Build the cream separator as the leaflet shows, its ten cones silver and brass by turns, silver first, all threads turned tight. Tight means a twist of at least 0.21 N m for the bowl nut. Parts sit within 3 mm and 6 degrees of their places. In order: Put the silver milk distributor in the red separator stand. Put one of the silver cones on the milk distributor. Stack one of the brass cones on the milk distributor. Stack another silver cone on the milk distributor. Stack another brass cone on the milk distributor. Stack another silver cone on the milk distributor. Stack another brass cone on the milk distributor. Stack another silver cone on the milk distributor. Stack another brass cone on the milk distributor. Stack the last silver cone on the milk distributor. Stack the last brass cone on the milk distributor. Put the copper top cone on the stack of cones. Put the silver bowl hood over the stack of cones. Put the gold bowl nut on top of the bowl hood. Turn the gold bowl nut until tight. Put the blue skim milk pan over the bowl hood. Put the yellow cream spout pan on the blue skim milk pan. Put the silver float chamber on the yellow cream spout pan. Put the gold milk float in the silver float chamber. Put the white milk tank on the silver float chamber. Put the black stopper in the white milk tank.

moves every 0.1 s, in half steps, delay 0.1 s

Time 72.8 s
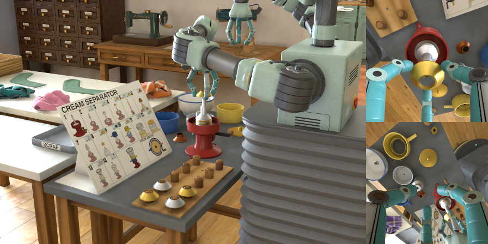C518 R550572728500600500500500400039t500472646i524514646m476514646e614541724 L513615674500600500407500536054t500534647i530483647m468481646e498560605

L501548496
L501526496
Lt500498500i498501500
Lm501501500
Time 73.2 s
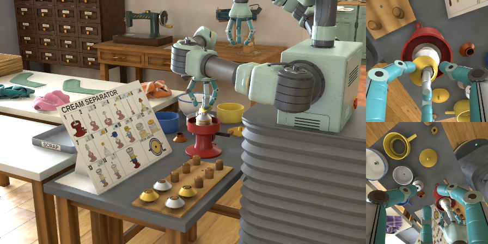C518 R550572728500600500500500400039t500472646i524514646m476514646e614541724 L513622674500600500407500536048t500531646i526485646m471483646e498566605

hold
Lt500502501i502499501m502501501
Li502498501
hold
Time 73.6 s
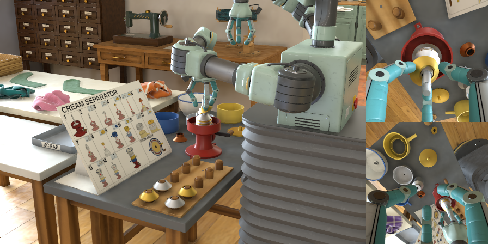C518 R550572728500600500500500400039t500472646i524514646m476514646e614541724 L513622674500600500407500536048t500532647i527485647m472484646e498566605

Li501499500
hold
Lt500508500i508496500m492496500
Lt500510500i509495500m491495500
hold
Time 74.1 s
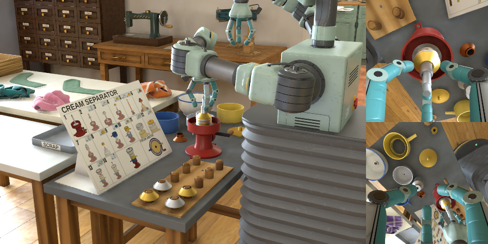C518 R550572728500600500500500400039t500472646i524514646m476514646e614541724 L513622674500600500407500536059t500538647i532481647m468482647e497566605

hold
hold
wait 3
L501486496
L501468496
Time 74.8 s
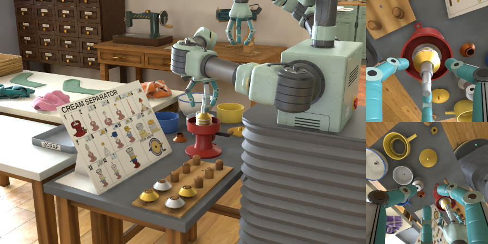C518 R550572728500600500500500400039t500472646i524514646m476514646e614541724 L513622674500600500407500536068t500542647i536479647m464479647e497566605

L501450496
L503438497
L503442488
L503458474
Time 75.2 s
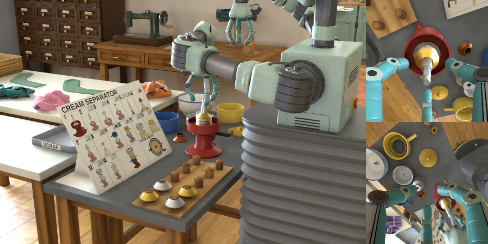C518 R550572728500600500500500400039t500472646i524514646m476514646e614541724 L513614674500600500407500536068t500542647i536479647m464479647e498559604

L503482451
L501500428
L497518404
L491530388
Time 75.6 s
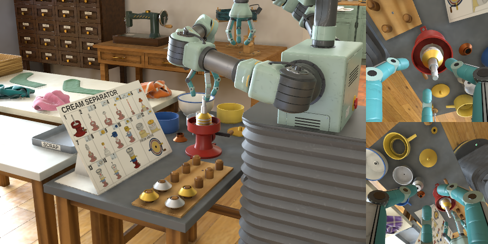C518 R550572728500600500500500400039t500472646i524514646m476514646e614541724 L513611666500600500407500536068t500542647i536479647m464479647e491559596

L487542378
L481546377
L477550378e448552399
L470552380e454550393
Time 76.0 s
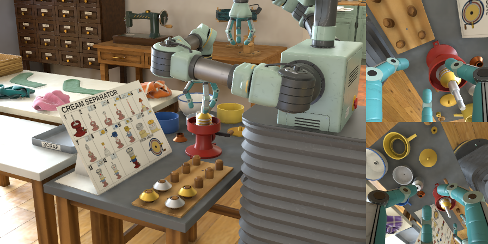C518 R550572728500600500500500400039t500472646i524514646m476514646e614541724 L510619645500600501407500536068t500542647i536479647m464479647e480566578

L467556384
L460558386
L457558389
L452560392
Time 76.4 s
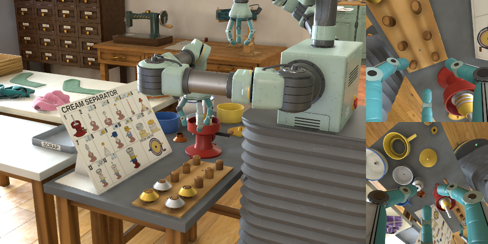C518 R550572728500600500500500400039t500472646i524514646m476514646e614541724 L503629626500600501407500536068t500542647i536479647m464479647e474574559

L449562395
L444562398
L440564401
L437566404
